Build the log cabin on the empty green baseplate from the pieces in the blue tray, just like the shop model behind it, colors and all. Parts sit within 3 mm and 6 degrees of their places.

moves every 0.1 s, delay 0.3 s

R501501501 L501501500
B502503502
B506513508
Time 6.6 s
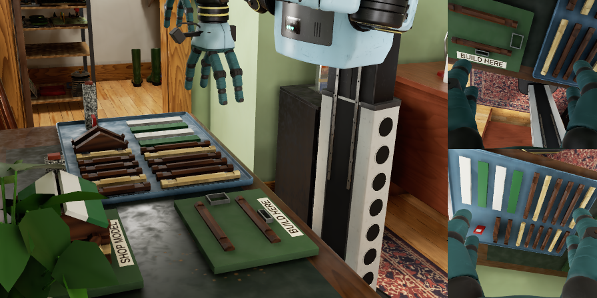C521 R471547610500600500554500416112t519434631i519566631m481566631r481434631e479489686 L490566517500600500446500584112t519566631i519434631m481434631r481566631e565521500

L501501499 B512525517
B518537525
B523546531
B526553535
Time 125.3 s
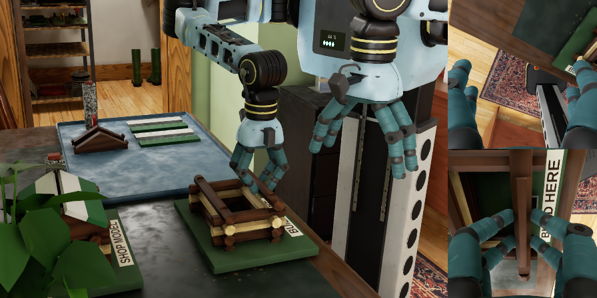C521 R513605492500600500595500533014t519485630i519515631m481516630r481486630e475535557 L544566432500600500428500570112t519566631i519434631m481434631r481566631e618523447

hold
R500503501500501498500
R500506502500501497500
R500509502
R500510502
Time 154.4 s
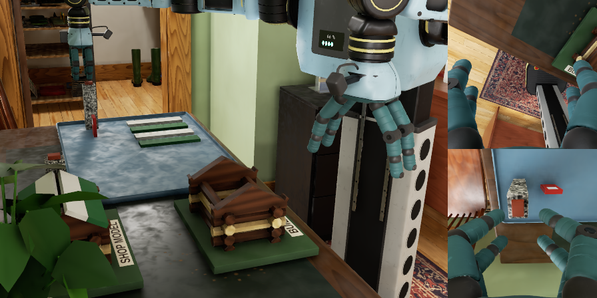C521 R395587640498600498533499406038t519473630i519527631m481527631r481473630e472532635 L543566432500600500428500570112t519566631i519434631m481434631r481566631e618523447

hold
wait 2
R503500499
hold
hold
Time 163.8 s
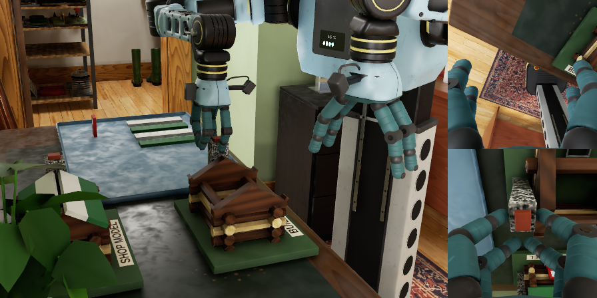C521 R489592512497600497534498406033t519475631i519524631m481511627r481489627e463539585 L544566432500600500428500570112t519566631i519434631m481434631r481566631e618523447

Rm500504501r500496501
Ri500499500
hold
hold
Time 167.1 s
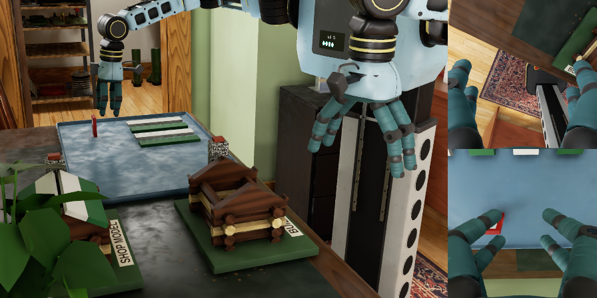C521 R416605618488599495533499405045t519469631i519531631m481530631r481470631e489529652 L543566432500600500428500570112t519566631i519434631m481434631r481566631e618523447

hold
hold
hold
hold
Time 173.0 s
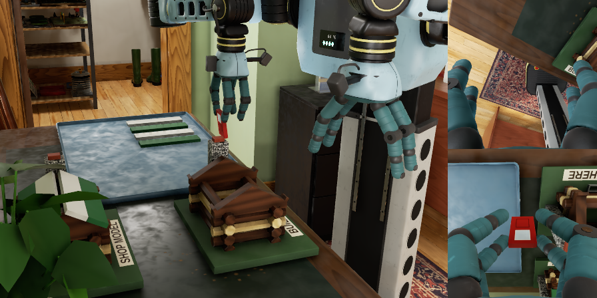C521 R502583534498600500532501405029t519477631i519523631m481524632r481476632e461537597 L543566432500600500428500570112t519566631i519434631m481434631r481566631e618523447

R544543442487500519500e544508424
R527551450484499524500m500489497e542509440
R511554460482499525500e537510456
R500547475485499520500r500510497
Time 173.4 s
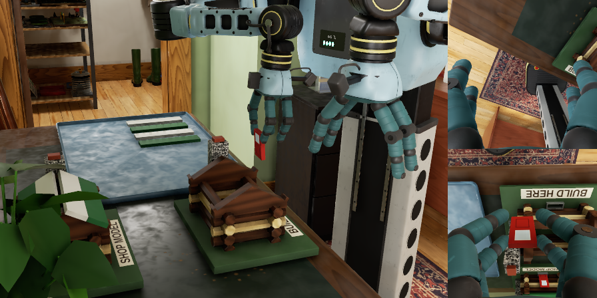C521 R521589514490599496532499405029t519477631i519523631m481524631r481476631e469539567 L544566432500600500428500570112t519566631i519434631m481434631r481566631e618523447

R496536487489499513500r500511497
R496522495494499507500m500488497
hold
hold
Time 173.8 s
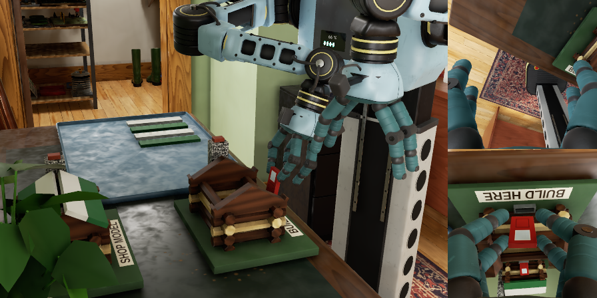C521 R526605499465592481533493406029t519477631i519523631m481524631r481476631e481543550 L544566431500600500428500570112t519566631i519434631m481434631r481566631e618523447

hold
Rr500512497
Rm500487496
hold
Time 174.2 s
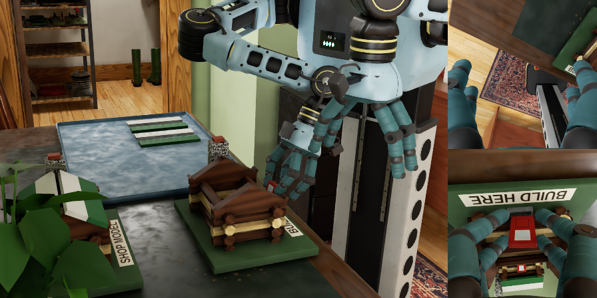C521 R525610498460589476534490407029t519477631i519523631m481524631r481476631e483545549 L544566432500600500428500570112t519566631i519434631m481434631r481566631e618523447

hold
R500501502m500487496
R499501503
Rm500487496r500513496
hold
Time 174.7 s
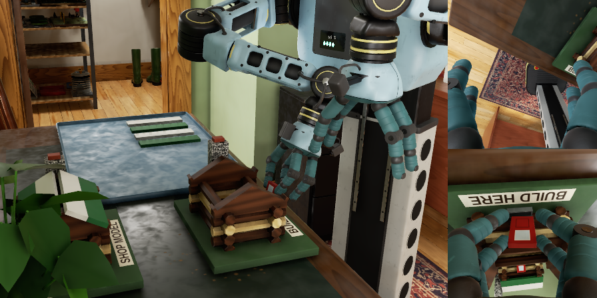C521 R525610498460588476535490407029t519477631i519523631m481523631r481476631e483545549 L544566432500600500428500570112t519566631i519434631m481434631r481566631e618523447

R500501501m500486496r500514496
hold
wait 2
R500503501500501500500
R499505501r500515496
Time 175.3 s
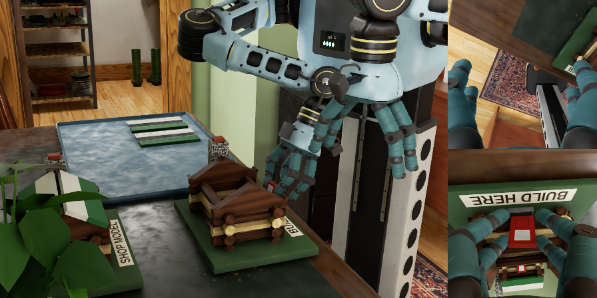C521 R525610498460589476535490407029t519477631i519523631m481523631r481476631e483545549 L544566432500600500428500570112t519566631i519434631m481434631r481566631e618523447

R500505502
R500504502m500485496
R501503504
R502502505
R501502504502500498500r500516495
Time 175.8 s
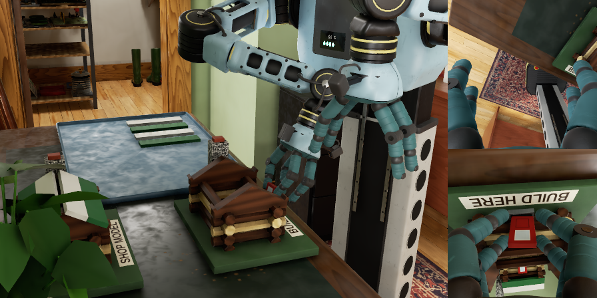C521 R525611498460589477534491406029t519477631i519523631m481523631r481476631e483545549 L544566432500600500428500570112t519566631i519434631m481434631r481566631e618523447

R499501501504500496500
R495501497508500490500
R492502495511500486500
R489502493513501483500m500484495r500516495
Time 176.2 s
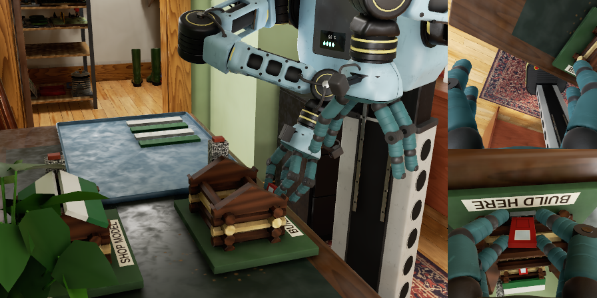C521 R525612499461589477534491406029t519477631i519523631m481523631r481476631e483546549 L544566432500600500428500570112t519566631i519434631m481434631r481566631e618523447

R490502493513500483500
R493501495510500487500r500517495
hold
hold
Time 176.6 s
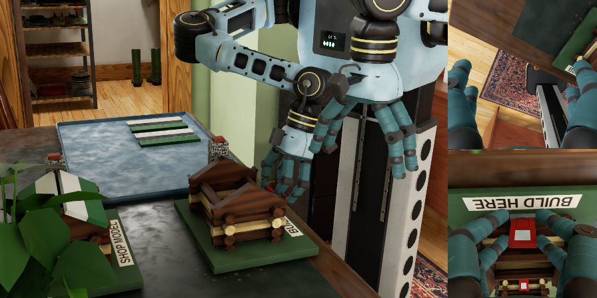C521 R523612497474596489533498405029t519477631i519523631m481523631r481477631e480546552 L544566432500600500428500570112t519566631i519434631m481434631r481566631e618523447

R500501501500500499500m500483495
hold
hold
Rt500492500i500508500m500492496r500509496
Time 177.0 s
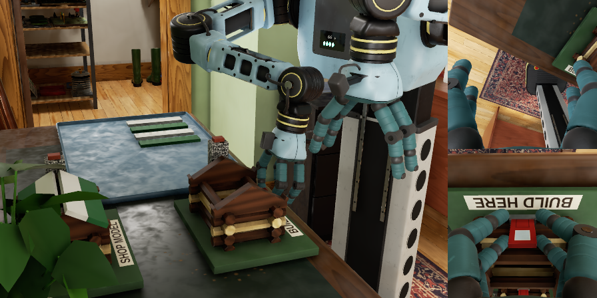C521 R522612496483598496533501405029t519477631i519523631m481523631r481477631e479547553 L544566432500600500428500570112t519566631i519434631m481434631r481566631e618523447

Rm500493496r500507496
Rm500494497r500506497
Rm500495498r500505498
Rm500496498r500504498
Rm500497499r500503499
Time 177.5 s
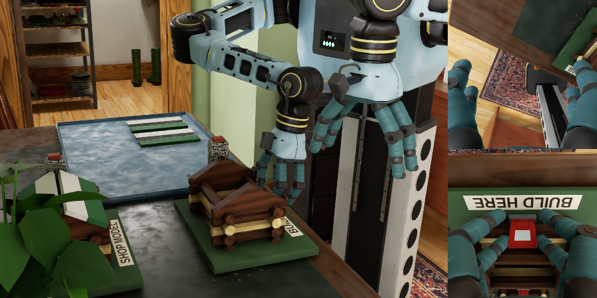C521 R522612496483598495533501405040t519472631i519528631m481524630r481476630e479547554 L544566432500600500428500570112t519566631i519434631m481434631r481566631e618523447

Rm500498499r500502499
Rm500499500r500501500
Rm500501500r500499500
Rm500501501
Rm500502501r500498501
Rm500503501r500497501
Rm500504501r500496501
Rr500496501
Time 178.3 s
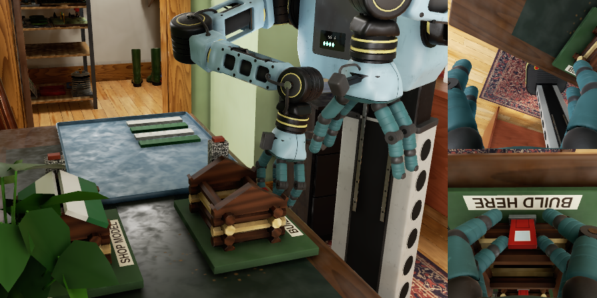C521 R522612496483598495533501405045t519469631i519531631m481526630r481474630e479547554 L544566432500600500428500570112t519566631i519434631m481434631r481566631e618523447

hold
hold
hold
hold
R502491502
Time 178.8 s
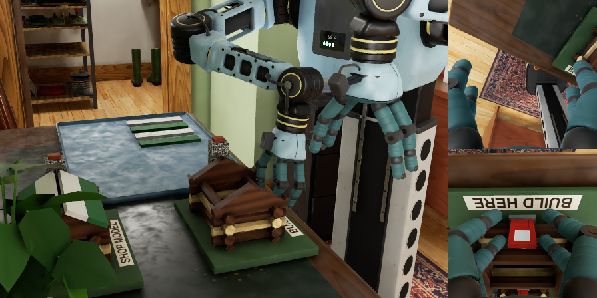C521 R522612496483598495533501405045t519469631i519531631m481530631r481470631e479547554 L544566432500600500428500570112t519566631i519434631m481434631r481566631e618523447

R503479503
R501459508500500499500e492478503
R496443515501500497500e485471511
R484435527502500494500e475470527
R471437540502500492500e468472544
R458450552503500491500
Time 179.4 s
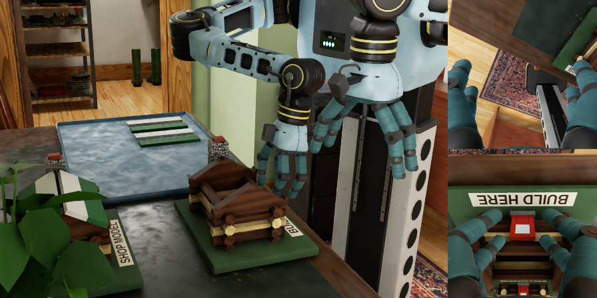C521 R522607497483598495533501405045t519469631i519531631m481530631r481470631e478545554 L544566432500600500428500570112t519566631i519434631m481434631r481566631e618523447

R449464561503500492500
R444480566503500493500
R443492569503500494500
R444503571
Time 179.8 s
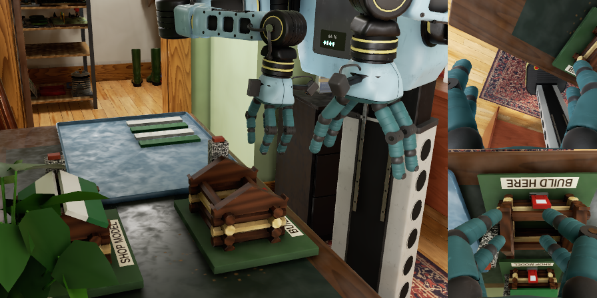C521 R515587507491600496533499406045t519469631i519531631m481530631r481470631e469536566 L544566432500600500428500570112t519566631i519434631m481434631r481566631e618523447

R446511572502500497500
R447517572
R449522573
R452527573
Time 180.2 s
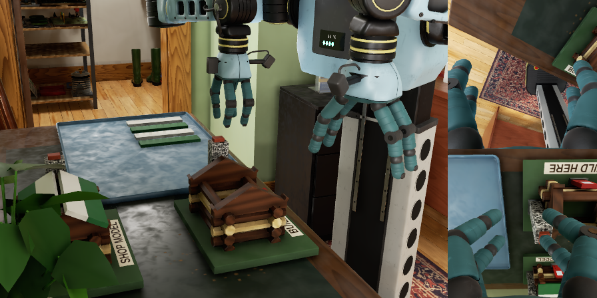C521 R497582528498600498533499406045t519469631i519531631m481530631r481470631e461536596 L544566432500600500428500570112t519566631i519434631m481434631r481566631e618523447

R455530574
R458533574
R460535575e548485559
R463536576
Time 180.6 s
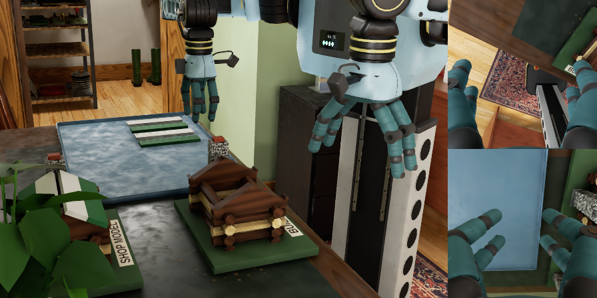C521 R481588551500600498533498406045t519469631i519531631m481530631r481470631e468535627 L543566432500600500428500570112t519566631i519434631m481434631r481566631e618523447

R467537577
R473538578
R479539578
R487538575e537487520
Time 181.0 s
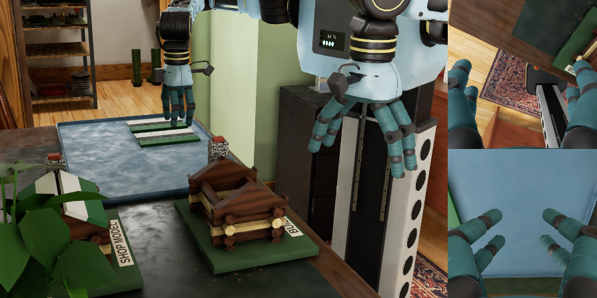C521 R467599574500600499533499406045t519469631i519531631m481530631r481470631e484530648 L543566432500600500428500570112t519566631i519434631m481434631r481566631e618523447

R495535568
R501530551
R503524533
R503516516
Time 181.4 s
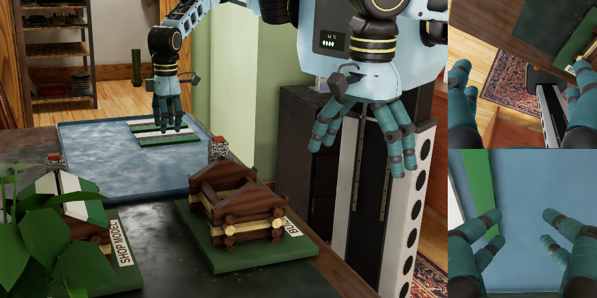C521 R459611599500600499533499406045t519469631i519531631m481530631r481470631e497524657 L543566432500600500428500570112t519566631i519434631m481434631r481566631e618523447

R502509506
hold
hold
hold
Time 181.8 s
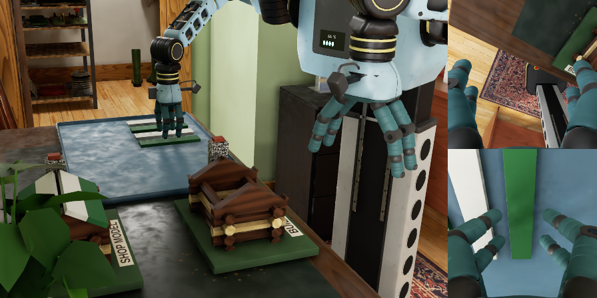C521 R459619612500600499533499406045t519469631i519531631m481530631r481470631e502523659 L543566432500600500428500570112t519566631i519434631m481434631r481566631e618523447

hold
hold
hold
R501500499
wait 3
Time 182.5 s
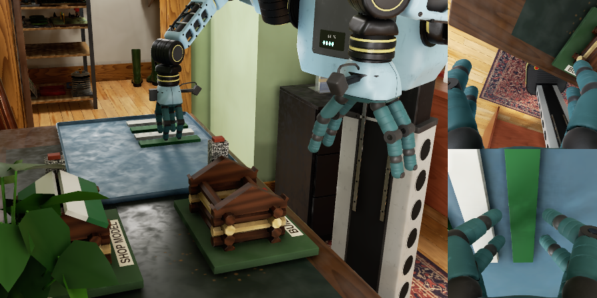C521 R460620612500600500533500406045t519469631i519531631m481530631r481470631e502523659 L543566432500600500428500570112t519566631i519434631m481434631r481566631e618523447

R501506499
R502512499501501500500
R502516500
R502516500
R501512500500500500500
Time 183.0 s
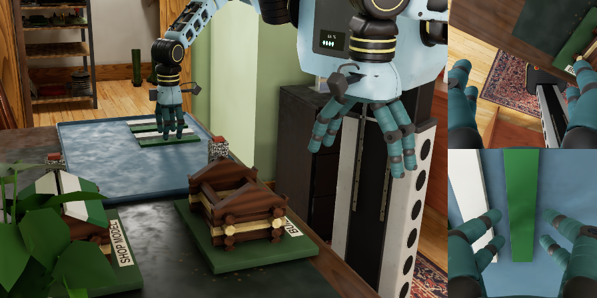C521 R460620612500600499533500406045t519469631i519531631m481530631r481470631e502523659 L543566432500600500428500570112t519566631i519434631m481434631r481566631e618523447

hold
hold
Rm500501500
hold
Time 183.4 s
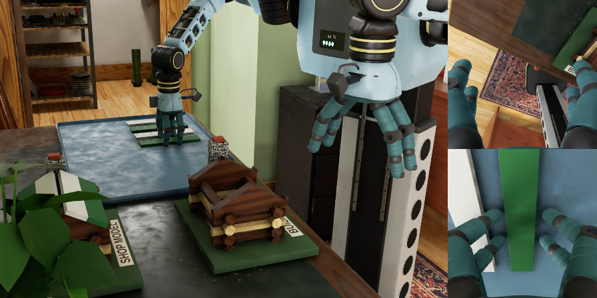C521 R460625612500600500532500405045t519469631i519531631m481530631r481470631e499524658 L543566432500600500428500570112t519566631i519434631m481434631r481566631e618523447

hold
Rt500510500i500490500m500495500r500505500
hold
Rt500505500i500495500
Rt500504500i500495500m500495500r500505500
Rt500500499i500499500m500495500r500505500
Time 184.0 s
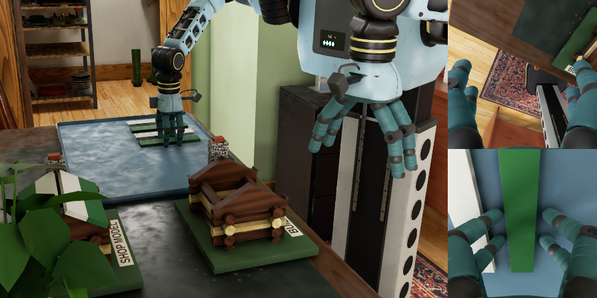C521 R460625612500600500532500405042t519471631i519530631m481530631r481470631e499524658 L544566432500600500428500570112t519566631i519434631m481434631r481566631e618523447

Rm500498500r500506500
Rt500503499i500496499m500497499r500503499
Rt500505500i500494499m500495499r500505499
hold
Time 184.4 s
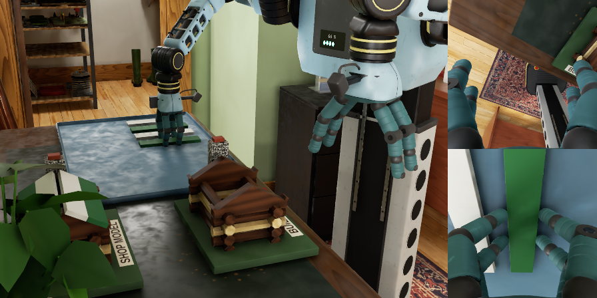C521 R460625612500600500532500405034t519476631i519526631m481525631r481474631e498524658 L544566432500600500428500570112t519566631i519434631m481434631r481566631e618523447

Rm500495499r500505499
Rt500503499
hold
hold
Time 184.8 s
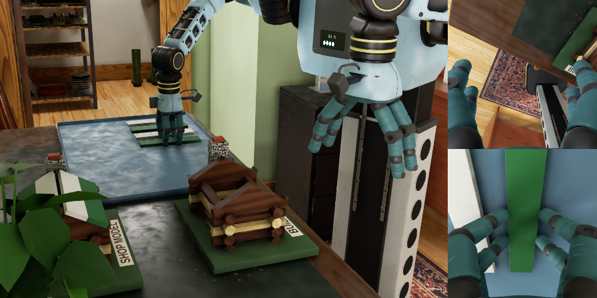C521 R460625612500600500532500405033t519477631i519526631m481525631r481475631e499524658 L544566432500600500428500570112t519566631i519434631m481434631r481566631e618523447

R501495500
R501486496500498500500
R503476480500493499500
R506469461500488499500e494505497
R507469441500481498500
R507471428500476497500
R506475421501472495500
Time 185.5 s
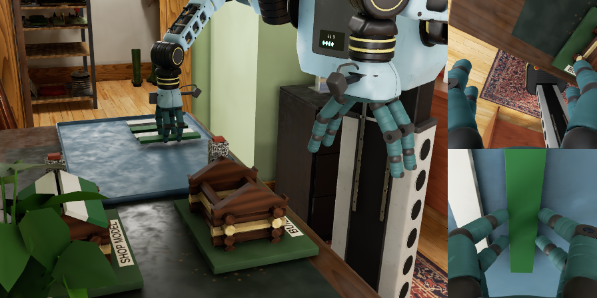C521 R460620609500600500536500407032t519477631i519526631m481525631r481476631e500523658 L543566432500600500428500570112t519566631i519434631m481434631r481566631e618523447

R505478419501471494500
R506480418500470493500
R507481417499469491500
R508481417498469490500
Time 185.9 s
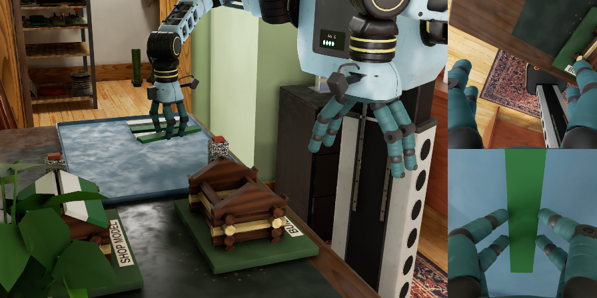C521 R462611586504600502559499419032t519477631i519526631m481525631r481476631e489528653 L543566432500600500428500570112t519566631i519434631m481434631r481566631e618523447

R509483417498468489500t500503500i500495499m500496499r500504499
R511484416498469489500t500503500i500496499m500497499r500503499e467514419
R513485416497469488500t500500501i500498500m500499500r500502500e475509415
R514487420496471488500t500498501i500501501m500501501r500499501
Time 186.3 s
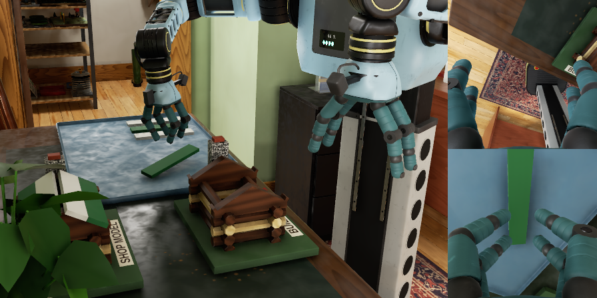C521 R464604559513599505582492444025t519480630i519521631m481521630r481479630e472535634 L543566432500600500428500570112t519566631i519434631m481434631r481566631e618523447

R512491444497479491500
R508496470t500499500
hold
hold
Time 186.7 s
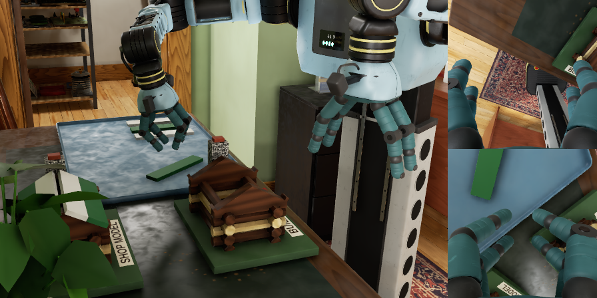C521 R467599533525597509594478475023t519480631i519520631m481520630r481480631e462540607 L543566432500600500428500570112t519566631i519434631m481434631r481566631e618523447

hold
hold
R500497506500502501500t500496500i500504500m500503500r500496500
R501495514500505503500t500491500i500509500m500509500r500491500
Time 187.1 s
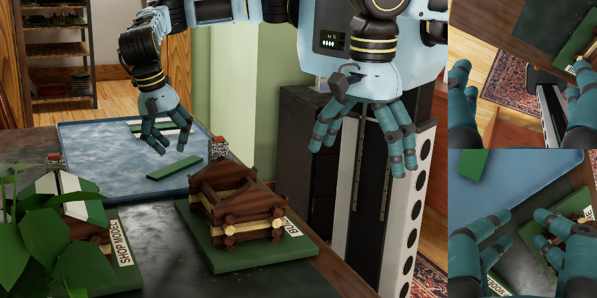C521 R469599528527596509595475481025t519480631i519520631m481521631r481480631e462540599 L544566432500600500428500570112t519566631i519434631m481434631r481566631e618523447

R500503531500511507500
R500517548500518511500i500506500r500494500
R499532562499523514500t500498500
R500542568499526515500
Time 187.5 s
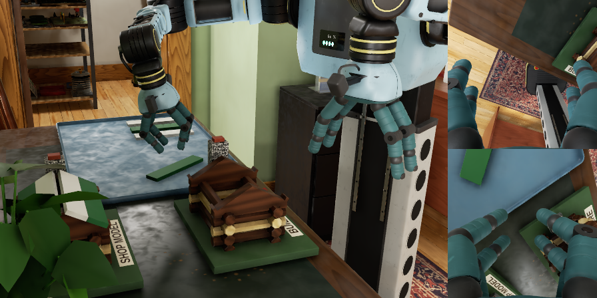C521 R469598530525596508595477478036t519474631i519526631m481525631r481474631e462540601 L543566432500600500428500570112t519566631i519434631m481434631r481566631e618523447

R500546566498525514500
R501544559498522512500
R501536544498516509500
R501527529498511506500
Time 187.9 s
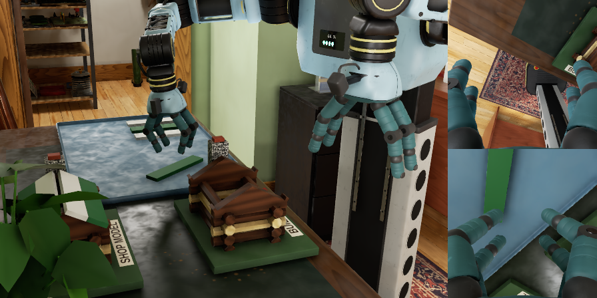C521 R468608549511599503589491455043t519471631i519529631m481529631r481471631e466539620 L543566432500600500428500570112t519566631i519434631m481434631r481566631e618523447

R501516515
hold
hold
hold
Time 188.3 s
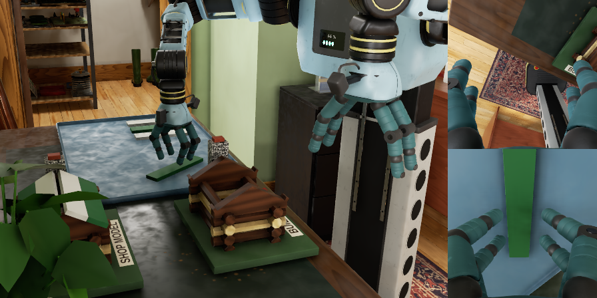C521 R467619563502600499580498440043t519471631i519530631m481529631r481470631e472538634 L543566432500600500428500570112t519566631i519434631m481434631r481566631e618523447

hold
R501506500501500501500
R501511500
R501515500501501501500
R501516501501501501500
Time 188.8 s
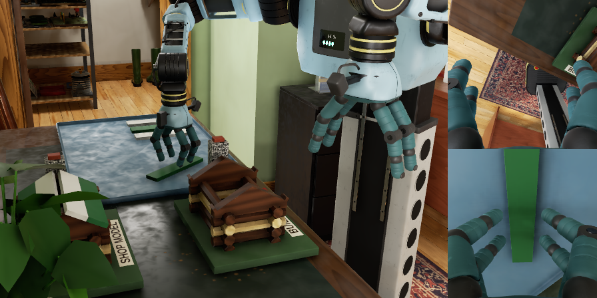C521 R467620564501600499579499439043t519471631i519530631m481529631r481470631e473537635 L543566432500600500428500570112t519566631i519434631m481434631r481566631e618523447

R501512501
hold
hold
hold
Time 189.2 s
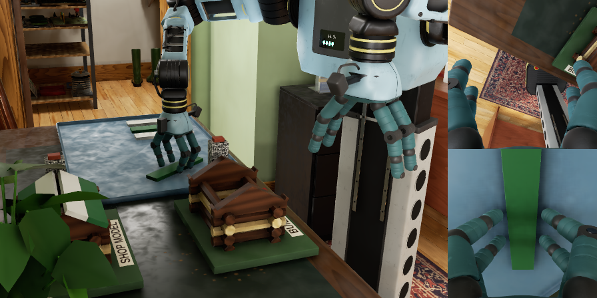C521 R467624564500600500579500438043t519471631i519530631m481530631r481470631e472539634 L543566432500600500428500570112t519566631i519434631m481434631r481566631e618523447

hold
Rt500505500i500495500m500495500r500505500
hold
Rt500505500r500505500
Rt500505500i500495500m500495500r500505500
Rt500505500i500495500m500495500r500505500
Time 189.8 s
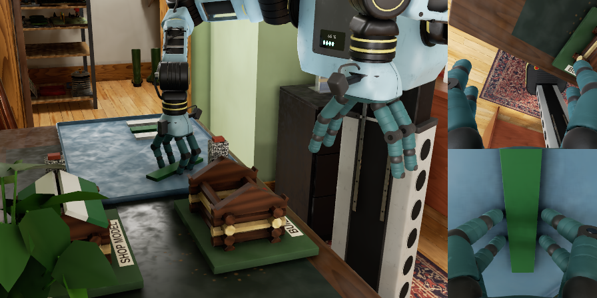C521 R468625564500600500579500438042t519471631i519529631m481529631r481471631e472539633 L544566432500600500428500570112t519566631i519434631m481434631r481566631e618523447

Rt500502500i500494500m500501500r500501500
Rt500502499i500497499m500496499r500504499
Rt500503498i500496498m500493498r500506498
Rt500503499i500496499
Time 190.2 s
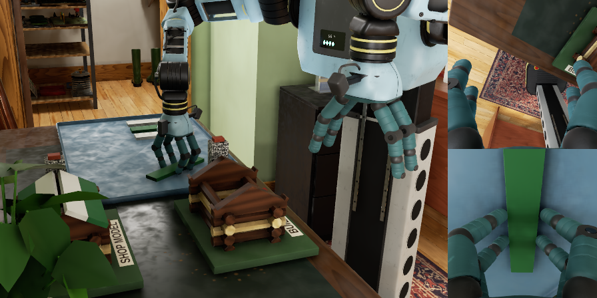C521 R468625564500600500579500438035t519476631i519527631m481525631r481475631e472539633 L544566432500600500428500570112t519566631i519434631m481434631r481566631e618523447

Rm500494499r500505499
hold
hold
R500494501
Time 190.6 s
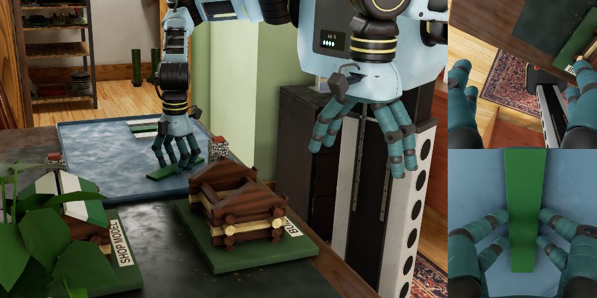C521 R468625564500600500579500438033t519477631i519526631m481525631r481476631e472539633 L544566432500600500428500570112t519566631i519434631m481434631r481566631e618523447

R500485497500499500500
R498471483501495498500
R497462465501490495500
R497459447502484492500e478501455
R497461434502479489500e475504439
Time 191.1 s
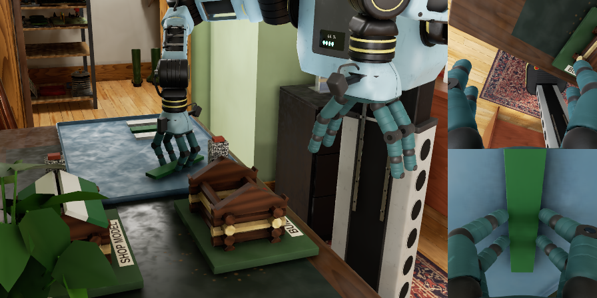C521 R467622563500600500579500438033t519477631i519526631m481525631r481476631e472539634 L543566432500600500428500570112t519566631i519434631m481434631r481566631e618523447

R500464428502475487500e477505429
R503466425501473485500e482503421
R508469424500472484500
R512471423498471484500
